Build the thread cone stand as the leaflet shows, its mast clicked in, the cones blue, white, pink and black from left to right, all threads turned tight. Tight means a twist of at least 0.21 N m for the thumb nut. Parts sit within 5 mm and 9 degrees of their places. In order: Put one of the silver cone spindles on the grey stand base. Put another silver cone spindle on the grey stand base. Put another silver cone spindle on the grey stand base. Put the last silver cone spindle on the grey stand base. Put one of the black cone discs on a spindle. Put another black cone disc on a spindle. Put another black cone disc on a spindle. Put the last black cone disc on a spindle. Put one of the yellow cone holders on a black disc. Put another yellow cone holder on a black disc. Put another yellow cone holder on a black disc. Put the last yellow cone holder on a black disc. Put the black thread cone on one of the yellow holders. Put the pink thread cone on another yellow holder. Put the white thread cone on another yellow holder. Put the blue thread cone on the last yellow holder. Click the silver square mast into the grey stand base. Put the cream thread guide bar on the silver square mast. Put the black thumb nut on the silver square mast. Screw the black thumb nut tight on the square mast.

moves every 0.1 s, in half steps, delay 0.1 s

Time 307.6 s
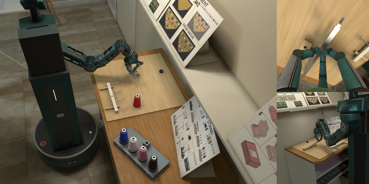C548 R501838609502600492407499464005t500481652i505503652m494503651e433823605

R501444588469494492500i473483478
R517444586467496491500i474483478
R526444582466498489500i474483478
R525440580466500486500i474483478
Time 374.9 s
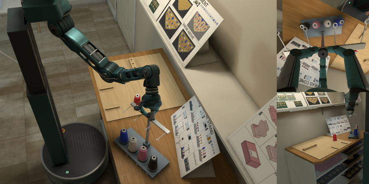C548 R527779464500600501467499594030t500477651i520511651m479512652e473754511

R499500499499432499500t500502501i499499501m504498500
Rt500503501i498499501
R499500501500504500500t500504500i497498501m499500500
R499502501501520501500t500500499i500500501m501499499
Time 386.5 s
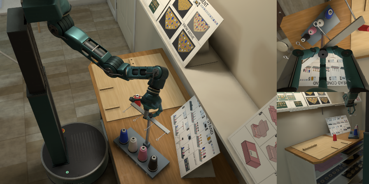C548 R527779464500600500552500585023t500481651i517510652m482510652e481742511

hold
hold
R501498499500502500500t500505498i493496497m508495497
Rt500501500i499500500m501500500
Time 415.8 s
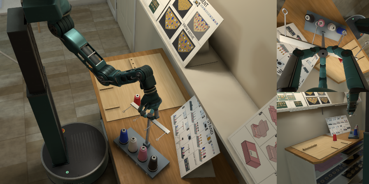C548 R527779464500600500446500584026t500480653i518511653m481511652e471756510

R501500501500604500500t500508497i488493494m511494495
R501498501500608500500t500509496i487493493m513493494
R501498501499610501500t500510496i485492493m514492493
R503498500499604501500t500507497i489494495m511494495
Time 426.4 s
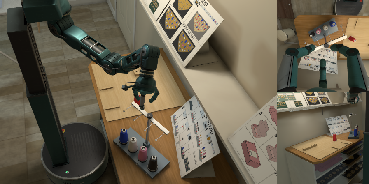C548 R518744456500600500521500598050t500467652i529517652m471516652e480729502

hold
hold
hold
hold
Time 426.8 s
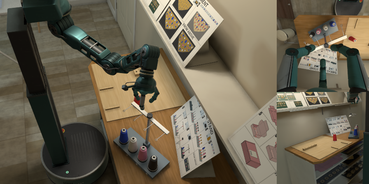C548 R518744456500600500521500598050t500467652i529517652m471516652e480729502

done
